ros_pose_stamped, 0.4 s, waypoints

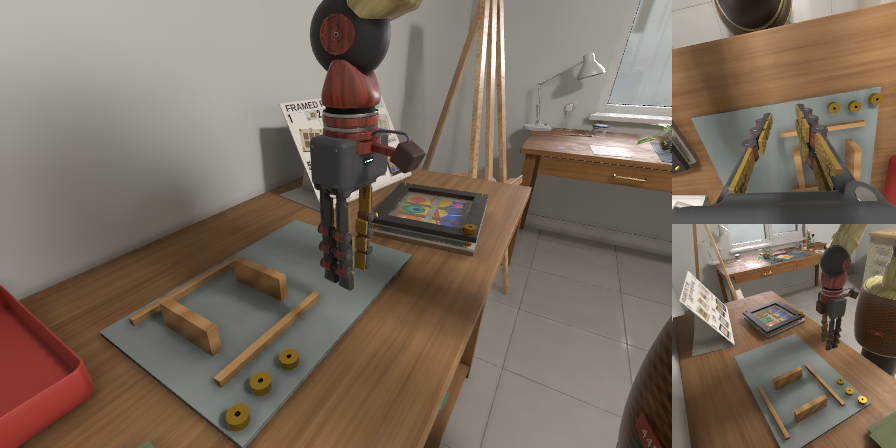R 578 -60 957, -1 -1 -100, 44 90 -1, 38. Base. Camera 490 336 1218, 24 -86 -44, -97 -26 -1
pose: {position: {x: 0.5783, y: -0.0601, z: 0.9571}, orientation: {x: -0.225, y: -0.974, z: 0.005, w: 0.002}}
gripper: {position: 0.0376}
base: {forward: 0.0000, left: 0.0000, turn_left: 0.000}

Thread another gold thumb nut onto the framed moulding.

pose: {position: {x: 0.6185, y: 0.0000, z: 0.9553}, orientation: {x: 0.094, y: -0.996, z: 0.000, w: 0.001}}
gripper: {position: 0.0385}
base: {forward: -0.0002, left: 0.0002, turn_left: 0.000}
